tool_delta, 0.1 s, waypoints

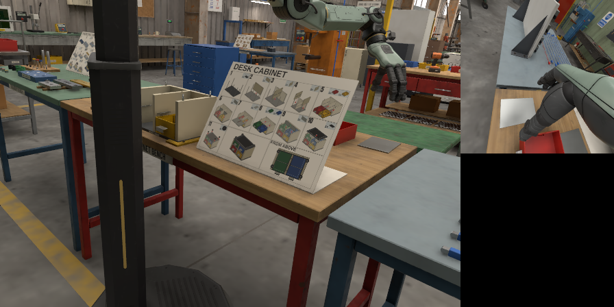R 560 183 1224, 7 100 6, 29 4 -96, 115, tips 19 -13 147, 27 125 149, 5 125 150, -16 127 145. Base. Camera 1233, 2 34 94, 100 -6 0

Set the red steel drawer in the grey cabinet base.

R498502499500500500500t500501500i500500500m500500500r500500500 B507500509
